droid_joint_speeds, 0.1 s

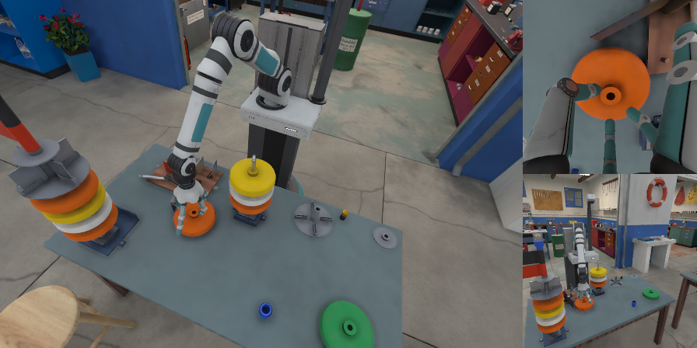R joints 13 44 102 1 34 -132, 579 -118 92, 0 1 -100, -47 88 1, 56, tips 0 -36 146, 113 -36 129, 21 29 146, -21 29 147, -113 -37 129. Torso joints 602. Base. Camera 1009 274 913, -65 -19 -74, -37 93 8

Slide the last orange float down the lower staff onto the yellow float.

[-0.02, 0.18, -0.05, 0.00, -0.14, 0.02, 0.65, 0.000, 0.000, 0.000, 0.000, 0.000, 0.000, 0.000, 0.000, 0.000, 0.000, 0.000, 0.000, 0.000, 0.000, 0.000, 0.000, 0.000, 0.000, 0.00]
